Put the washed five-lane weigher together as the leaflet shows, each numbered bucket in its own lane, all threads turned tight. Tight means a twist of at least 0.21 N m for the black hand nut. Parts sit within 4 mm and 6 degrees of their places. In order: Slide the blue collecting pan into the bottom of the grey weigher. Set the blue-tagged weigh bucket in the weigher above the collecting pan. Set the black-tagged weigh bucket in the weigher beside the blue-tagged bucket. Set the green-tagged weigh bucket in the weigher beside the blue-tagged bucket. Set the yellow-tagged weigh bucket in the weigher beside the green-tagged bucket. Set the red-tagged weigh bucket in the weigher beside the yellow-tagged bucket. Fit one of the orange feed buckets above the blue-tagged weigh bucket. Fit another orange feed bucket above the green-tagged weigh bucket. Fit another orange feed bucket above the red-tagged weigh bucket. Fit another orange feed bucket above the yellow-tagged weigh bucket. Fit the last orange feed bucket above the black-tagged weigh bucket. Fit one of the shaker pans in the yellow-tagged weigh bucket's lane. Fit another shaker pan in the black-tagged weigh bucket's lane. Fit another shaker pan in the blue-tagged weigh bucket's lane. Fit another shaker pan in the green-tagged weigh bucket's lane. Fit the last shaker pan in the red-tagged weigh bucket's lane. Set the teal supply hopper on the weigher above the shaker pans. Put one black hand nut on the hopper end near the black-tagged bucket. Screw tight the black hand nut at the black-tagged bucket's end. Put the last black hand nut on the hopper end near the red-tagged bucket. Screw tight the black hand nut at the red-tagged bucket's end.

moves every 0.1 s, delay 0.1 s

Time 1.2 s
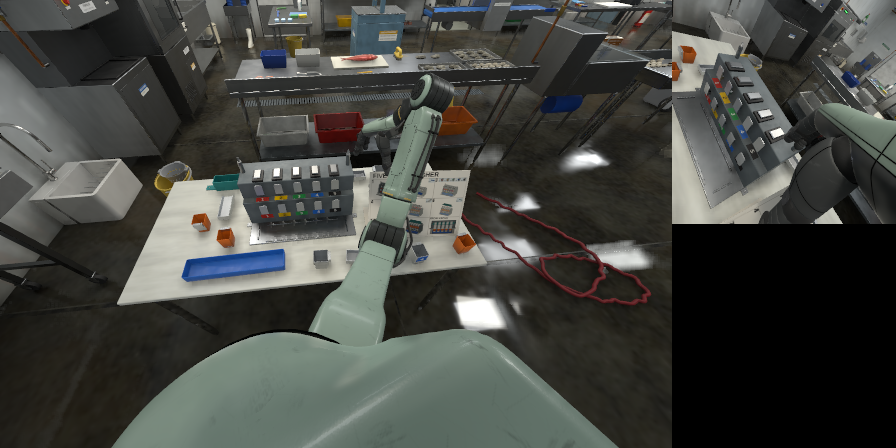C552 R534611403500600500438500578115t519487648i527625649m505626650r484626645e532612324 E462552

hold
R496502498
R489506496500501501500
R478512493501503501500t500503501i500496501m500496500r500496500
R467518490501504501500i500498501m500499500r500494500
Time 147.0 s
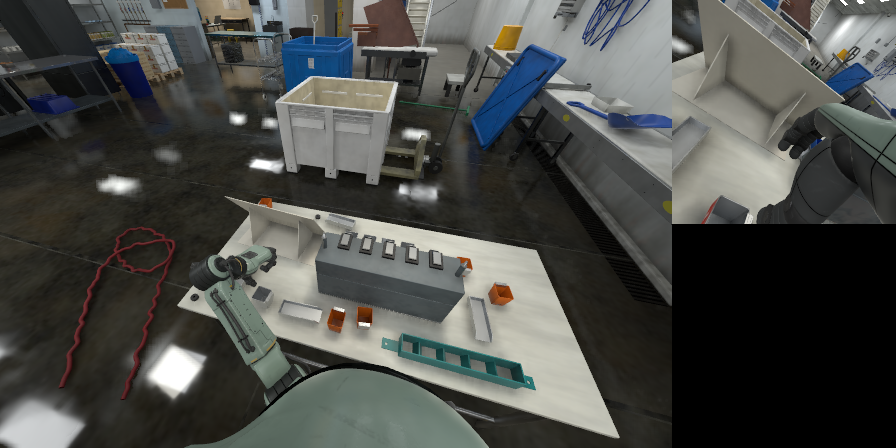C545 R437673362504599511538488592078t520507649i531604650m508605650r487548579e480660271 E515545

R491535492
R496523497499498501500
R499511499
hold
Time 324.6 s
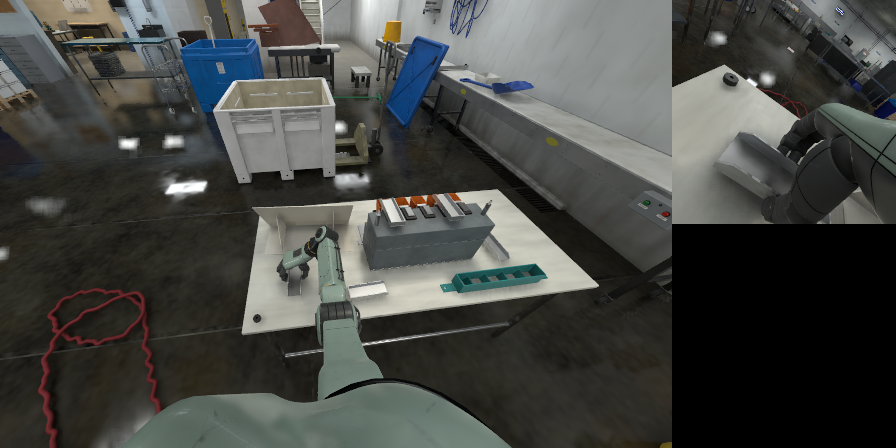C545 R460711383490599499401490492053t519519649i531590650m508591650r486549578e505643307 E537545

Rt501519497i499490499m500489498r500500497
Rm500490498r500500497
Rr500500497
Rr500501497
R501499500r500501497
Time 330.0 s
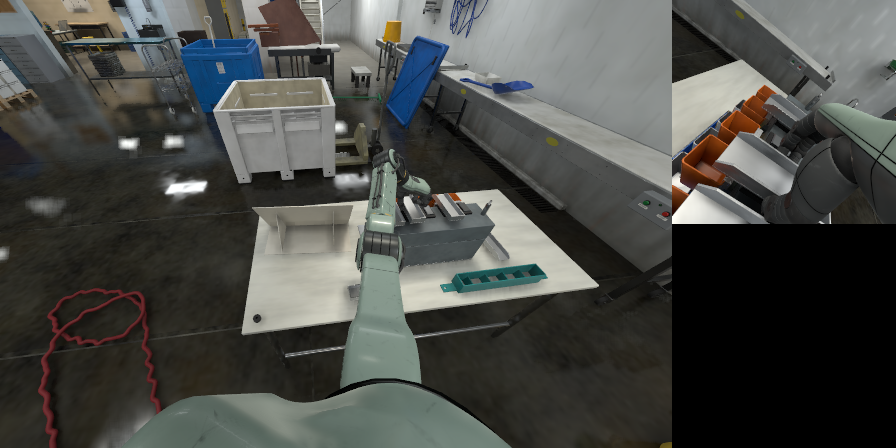C545 R580648426510599502598489514051t520519649i530589650m508589650r486551567e529606333 E537545

R500504500t500518497i500491498m500491498
hold
hold
Rt500512498i499494499m500494499
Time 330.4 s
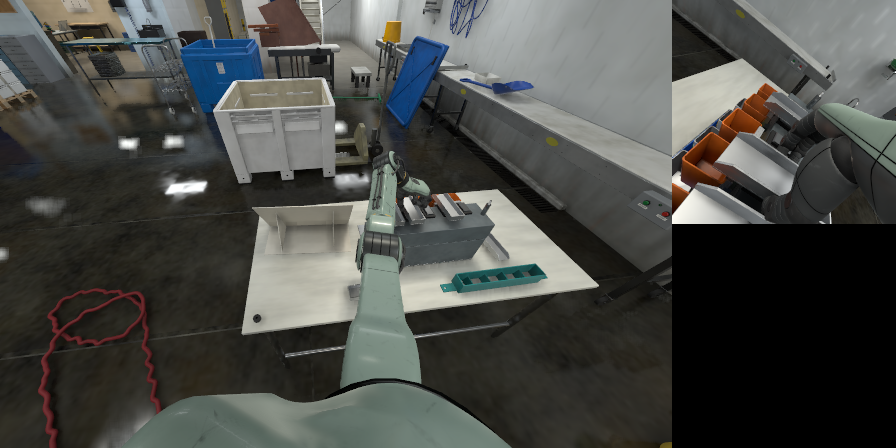C545 R580649426510599502598490514051t519519649i531589650m508589650r486551567e530606333 E537545

Rt500503500i500499500m500499500
Rt500499500i500501500m499500500
Rm500501500
Rt500499500i500501500
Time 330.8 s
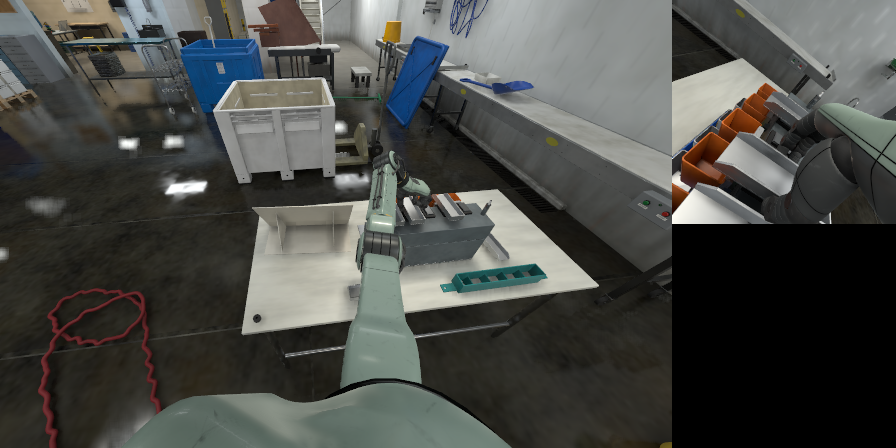C545 R580649426510599502599490514053t519518649i531591650m508591650r486551567e530606333 E537545

Rt500498500m500501500
Rt500495500i500504500m500504500
Rt500494500i500506500m500506500r500498505
Ri500505500m500504500r500497507
Rt500494500i500502500r500498509
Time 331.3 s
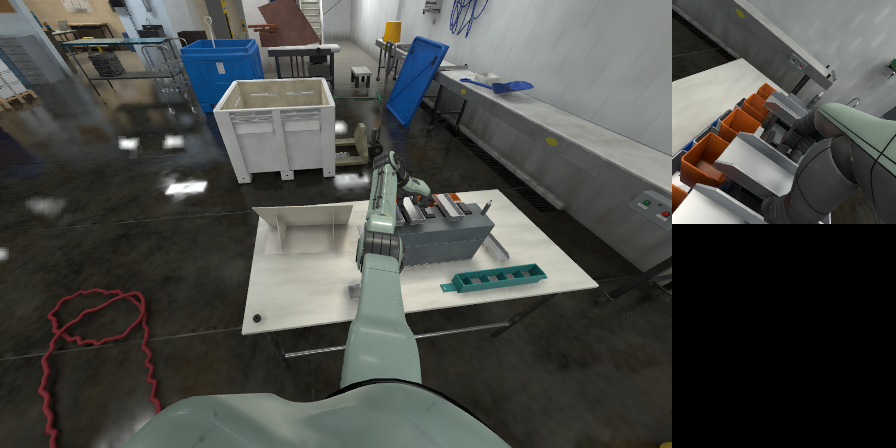C545 R581649426510599502599490514059t520517649i531596650m508596650r486550570e530606333 E537545

Rr500499507
Rt500494499r500500505
Rr500500503
Rt499493499
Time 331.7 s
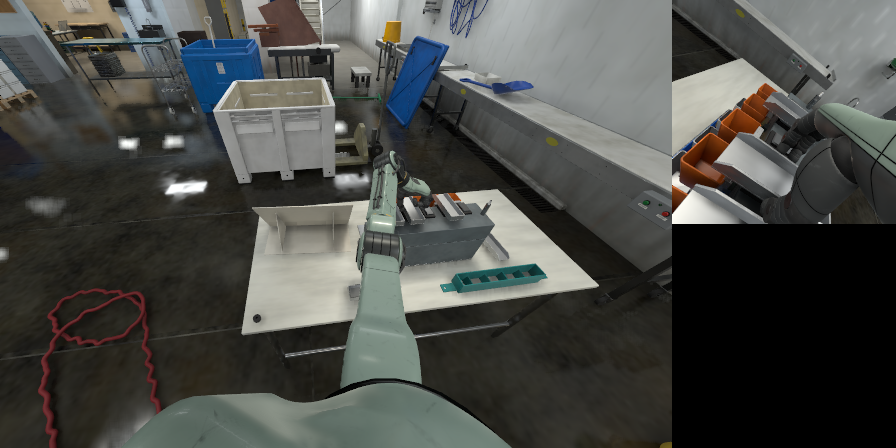C545 R581649426510599502599490514061t520517649i531597650m508596650r486548578e530606333 E537545

Rt499493500
hold
Rt499493500
R497499500
R498492500
R498484500t499493500
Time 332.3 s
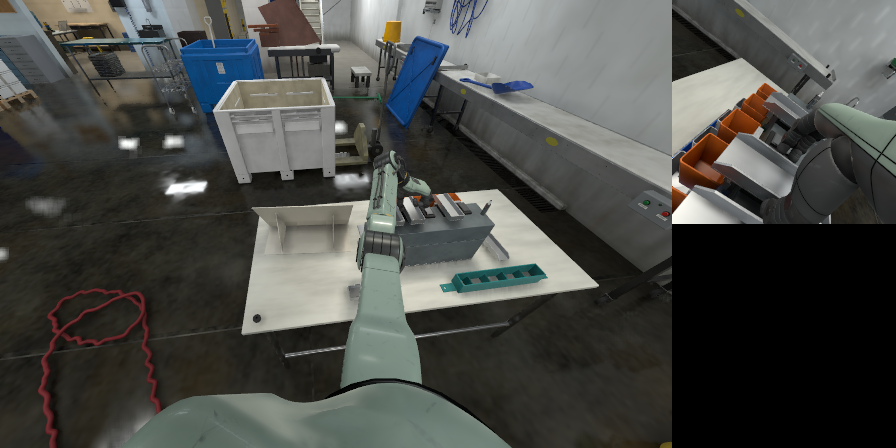C545 R581649426510600502599490514063t520515648i531597650m508596650r486548579e530605333 E537545

R499476498500499500500
R500474495500498500500t500494500i500503500m500503500
R499480488500496499500t500495500i500506500m500507500
R496487482500495499500t501500500
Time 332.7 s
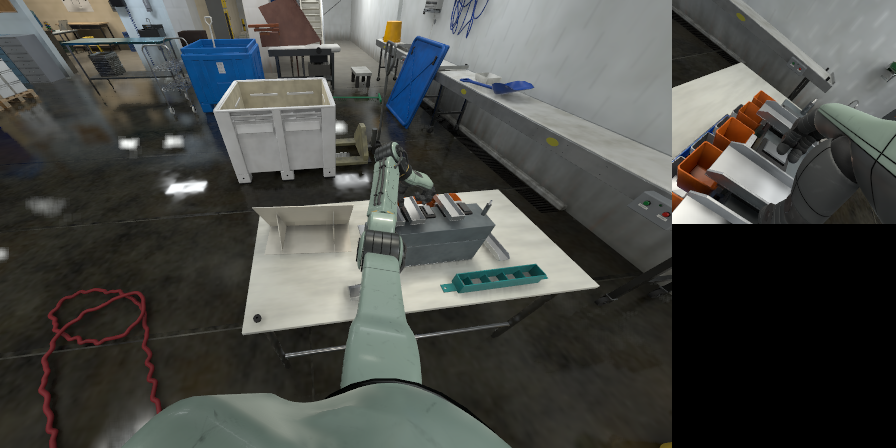C545 R581640425510599502598490515069t519509648i531597650m508597650r486548579e530606333 E537545

R493490479500495499500t500503500m500503499
R491492476500493498500t500501500i500503500m500503499
R489496472500492498500m500502500
R489499470500492498500t500499500
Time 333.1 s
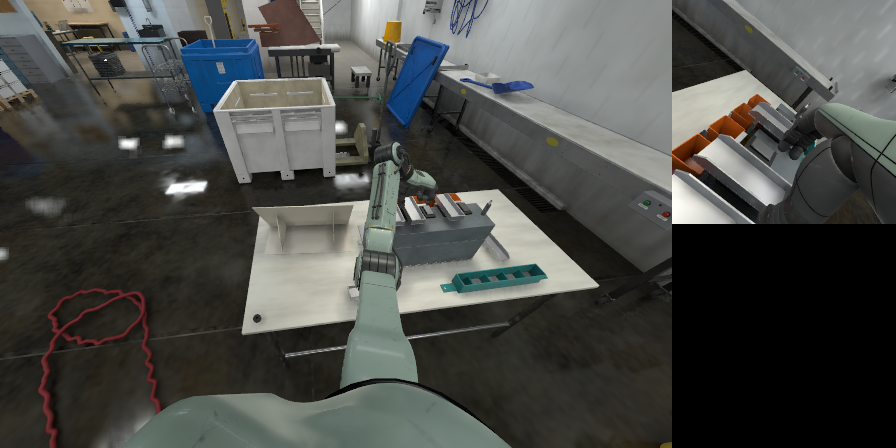C545 R578635416512599504596487524076t519508648i531603650m508603650r486548579e529619326 E537545

R487502468499491498500
R484505466499490498500
R482507465500488498500
R478512463500486499500
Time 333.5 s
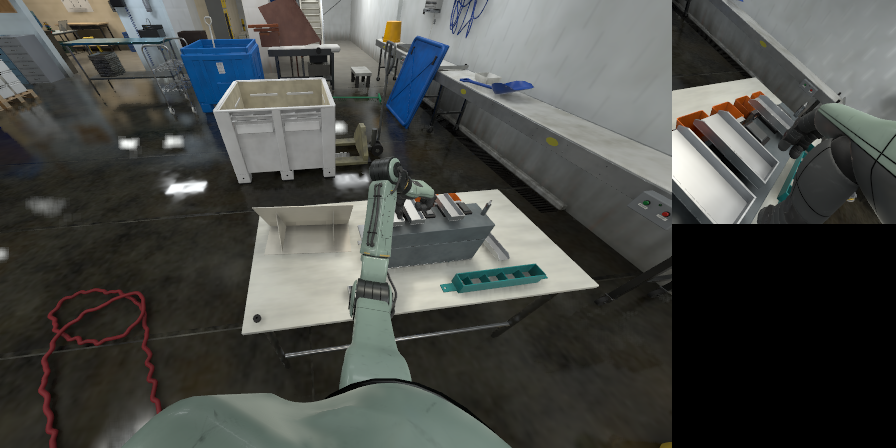C545 R572635402515599507591484537078t519507648i531604650m508605650r486548579e525634315 E537545

R475517461500483499500
R474523461500480499500
R472528463499478500500
R471534466499475501500
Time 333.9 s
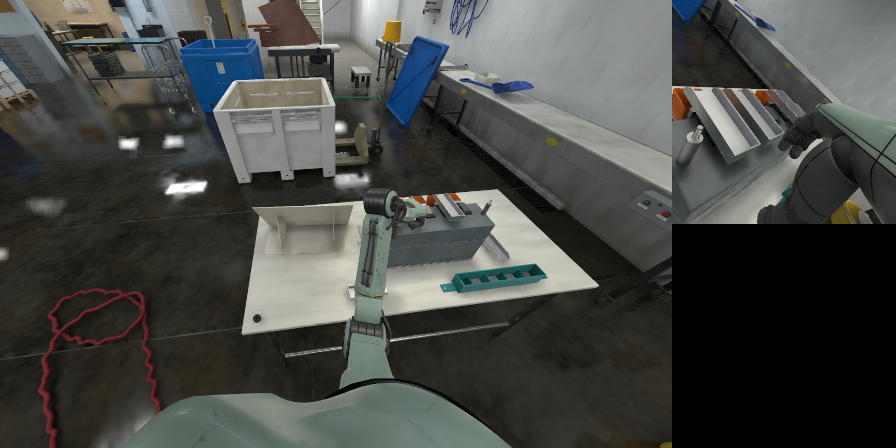C545 R562642386515598512579481559078t519507648i531604650m508605650r486548579e522651296 E537545

R471540469499472501500
R471546473498470501500
R473551479498469502500
R476554485497469502500
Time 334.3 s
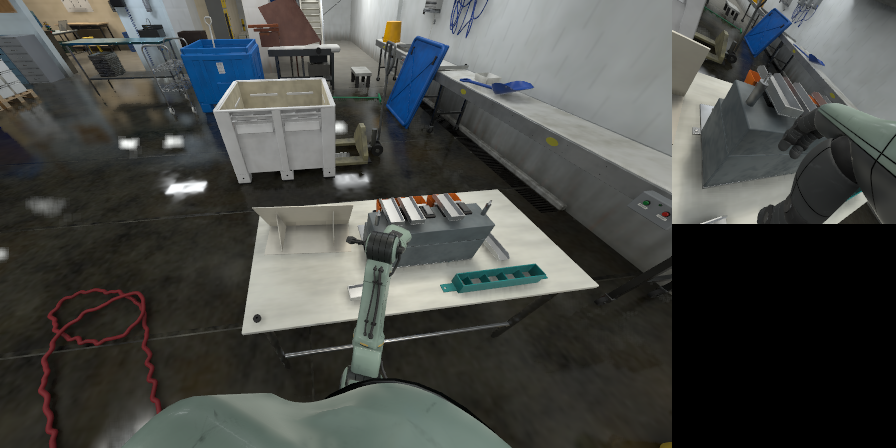C545 R549659373510598515548482586078t519507648i531604650m508605650r486548579e519663271 E537545

R480557491497469502500
R484557495497470502500
R488553498497474502500
R493545500498480501500
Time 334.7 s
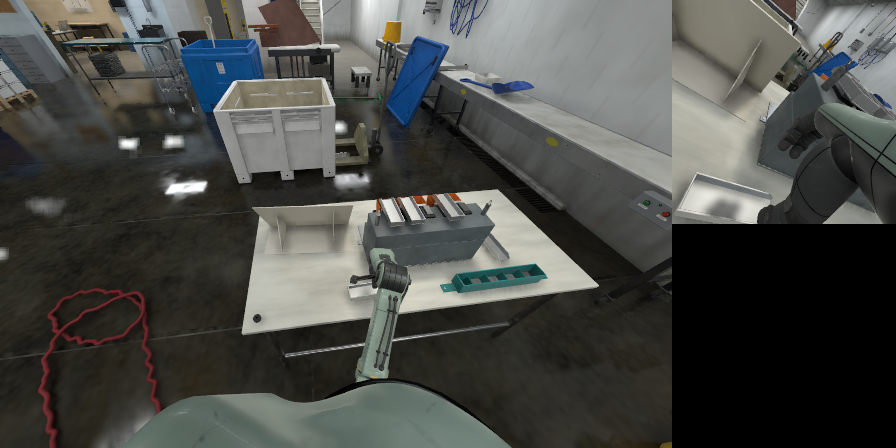C545 R539686368501599512499488599078t519507648i531604650m508605650r486548579e518666256 E537545

R497533501499487501500
R498520501500493501500
R499508500
hold
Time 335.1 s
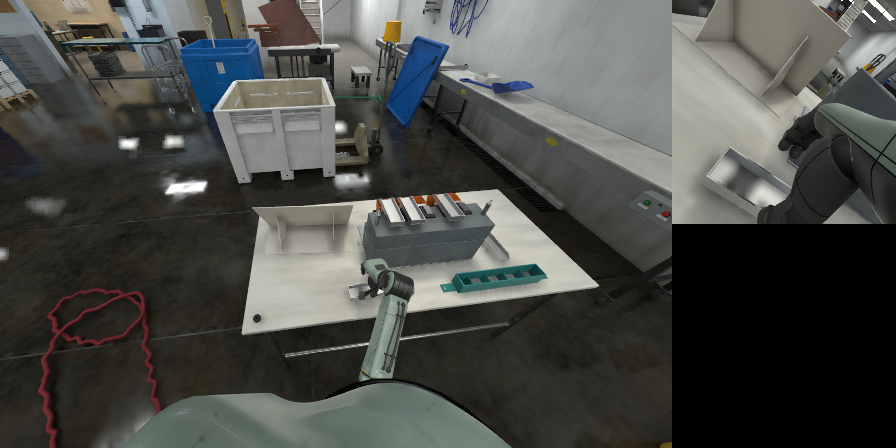C545 R537698368498599510482490598078t519507648i531604650m508605650r486548579e519666256 E537545

hold
hold
R501507501
R501513501
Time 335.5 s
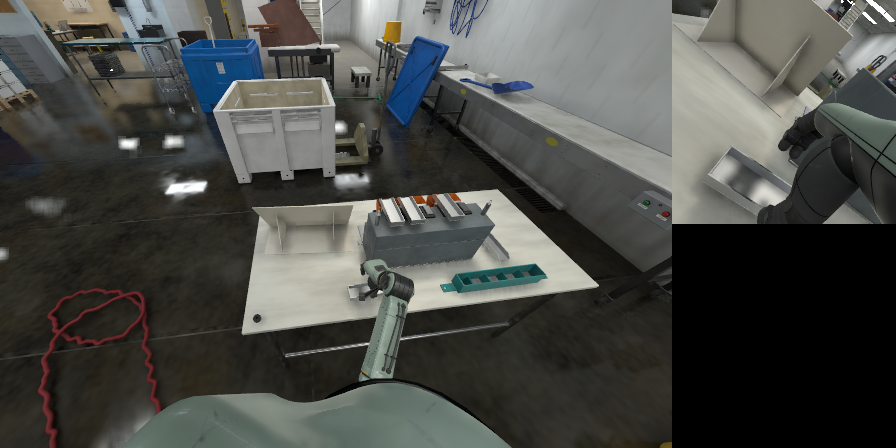C545 R537698368498599510482490598078t519507648i531604650m508605650r486548579e518667256 E537545

R501516500500501500500
R501517500
R500517500
R500515500
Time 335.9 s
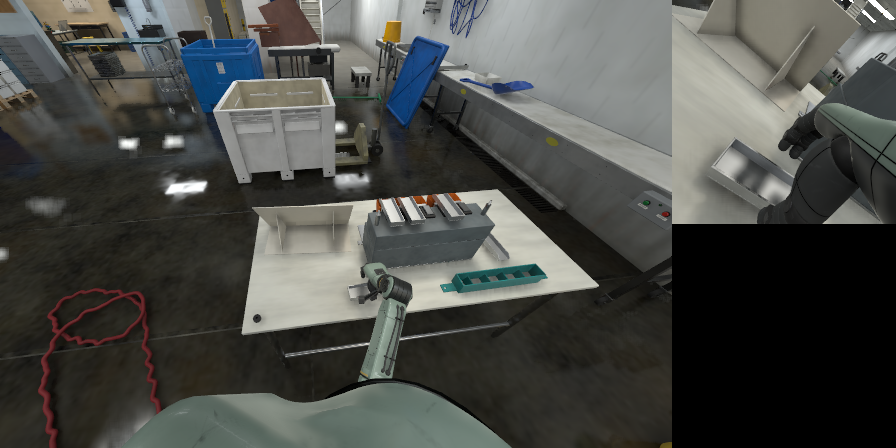C545 R538705368498599510483490598078t519507648i531604650m508605650r486548579e518667255 E537545

R500513500
R500510499
R500505500
R500501500
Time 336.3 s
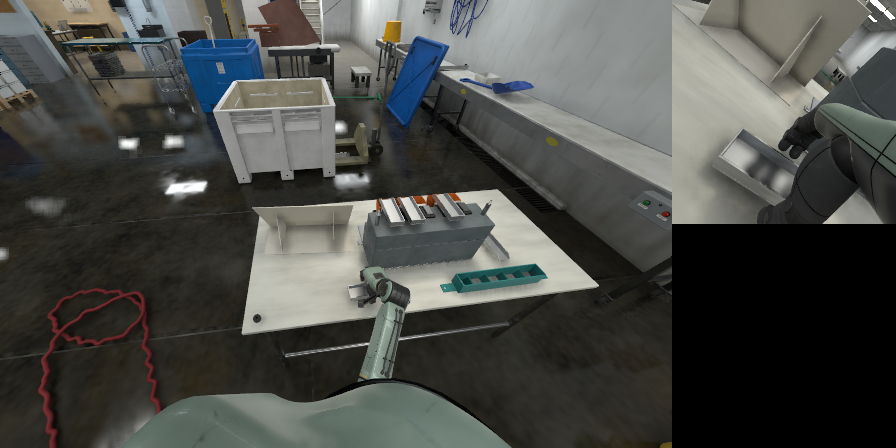C545 R537711368498599510483490598078t519507648i531604650m508605650r486548579e518667254 E537545

hold
Rt500503500i500498500m500498500
Rt500506500i500495500m500495500
Rt500510500i500492500m500491500
Rt500511500i500490500m500490500
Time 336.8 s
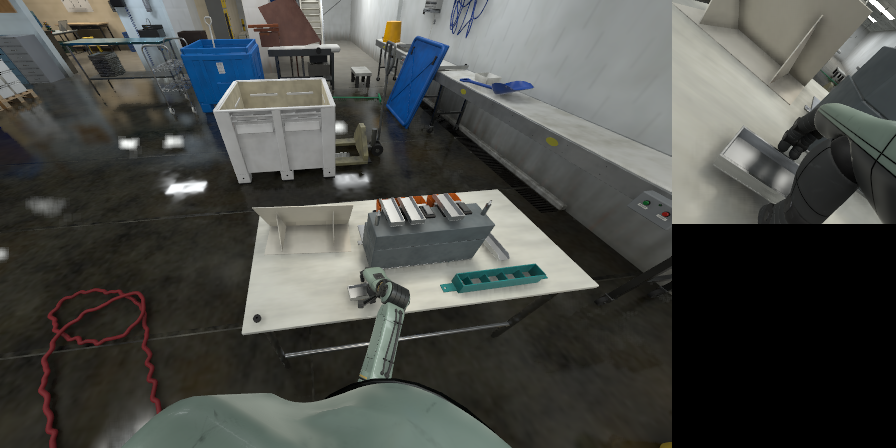C545 R537711368498599510483489598068t519513648i531600650m508600650r486548579e518667253 E537545

Rt500511500i500489500m500489500
Rt500510500i500489500m500489500
Rt500497500i500499500m500498500
Rt501504499i499498499m500498498r500500499
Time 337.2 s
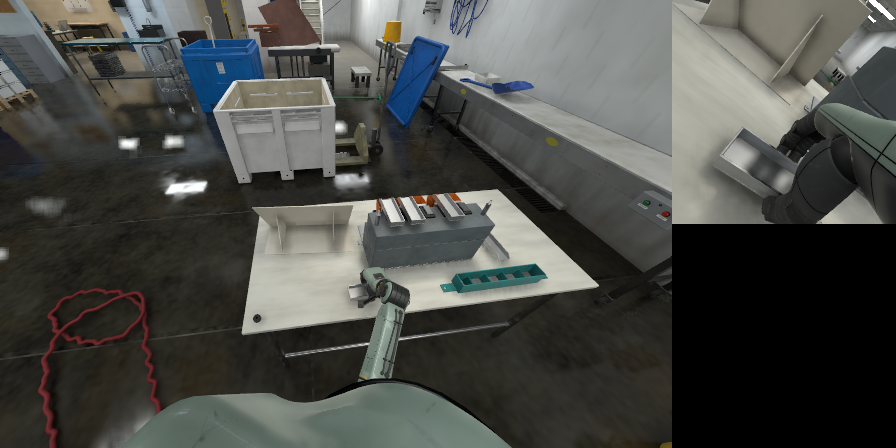C545 R537711368498599510483489598054t519518649i531591650m508591651r486548579e518667253 E537545

Rt501512498i499496499m500496498r500500497
Rt502519497i499493499m499493498r500500496
Ri499493499
Rt501518498i499490499m499490498r500500497
Rm500490498r500500497
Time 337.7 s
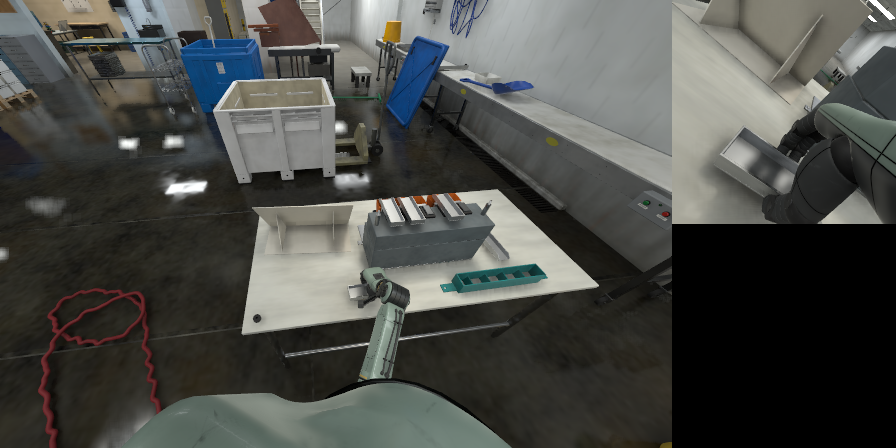C545 R537711368498599510483490598051t520521648i531591650m508591650r486548576e518667253 E537545

Rr500501497
Rt501518497r500501497
R500499500
R500493500r500501497
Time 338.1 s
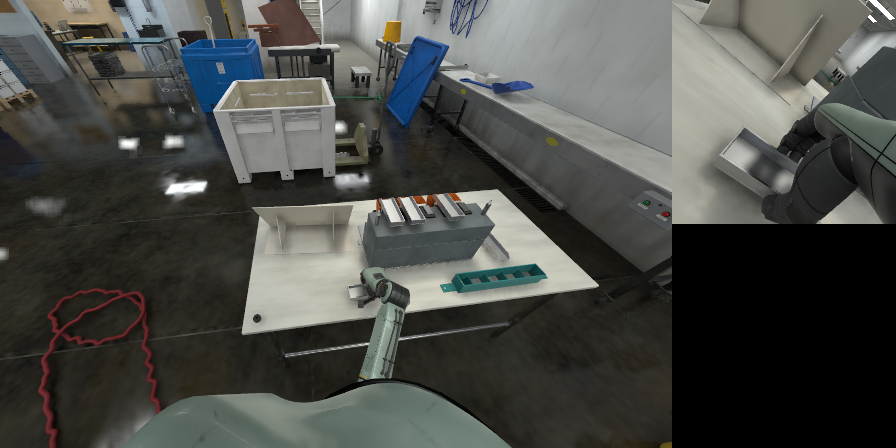C545 R537711368498599510483490598051t520520649i530590650m508590650r486549572e518667254 E537545

R498484500
R489475498500497500500
R477469496500494500500t500518497r500501498
R464467494501492500500
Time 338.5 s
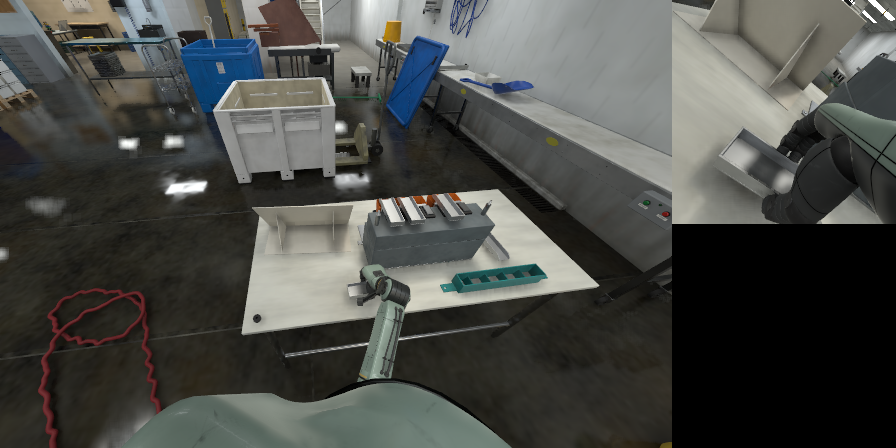C545 R535705367498599510481490598051t520520649i531590650m508590650r486550569e517667254 E537545

R453468492501491499500
R448470491501489499500
R447471491501488500500
R447472492501488501500
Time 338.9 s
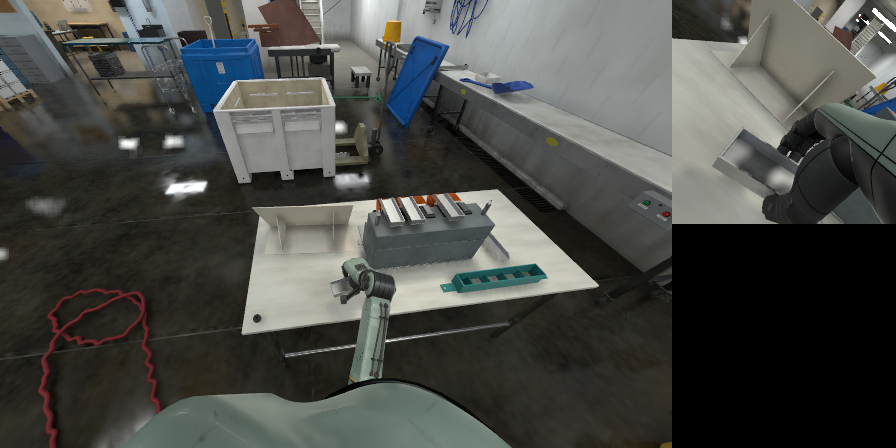C545 R514689364498599512466488593051t519520649i531590650m508590650r486551568e515667252 E537545

R447472492501487501500
R447472493501486501500
R446471493500485501500
R446471494500484501500
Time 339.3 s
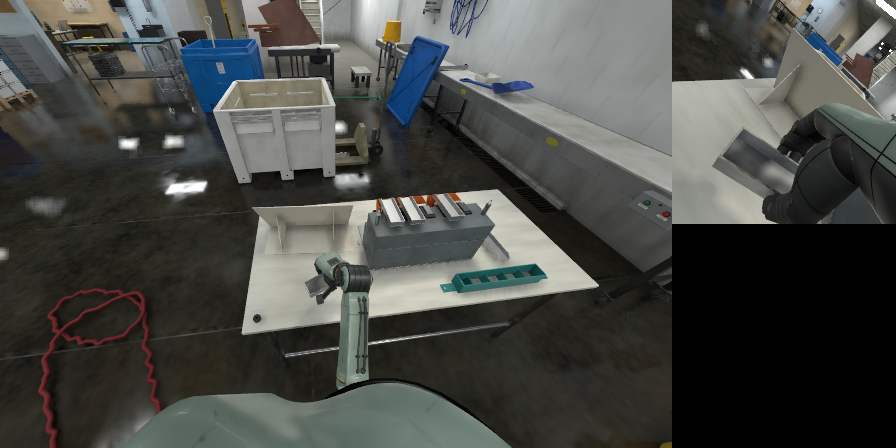C545 R493679361496599513451487586051t519520649i531590650m508590650r486551568e513667254 E537545

R447471495501483501500
R447470495500482501500
R447470495500481501500
R447470495500480501500
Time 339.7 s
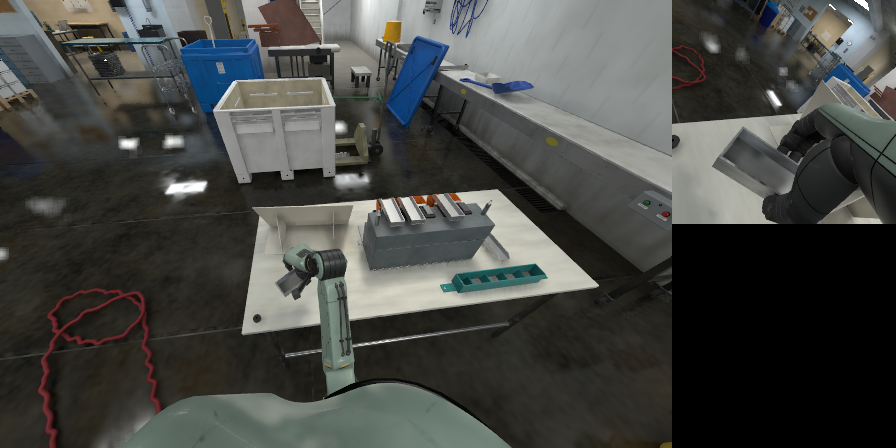C545 R470666358493599513431486571051t519520649i531590650m508590650r486551568e509665265 E537545

R446470495500479501500
R447470496499479501500
R448469496499479501500
R447469496499478501500
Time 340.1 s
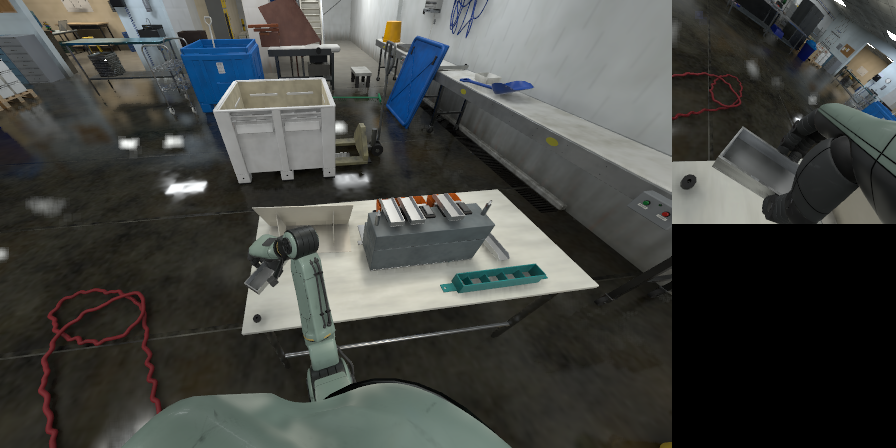C545 R447654356490599510413487547051t519520649i531590650m508590650r486551568e500659280 E537545

R447470496499478501500
R446470496499479501500
R446470496499479500500
R446470495499479500500
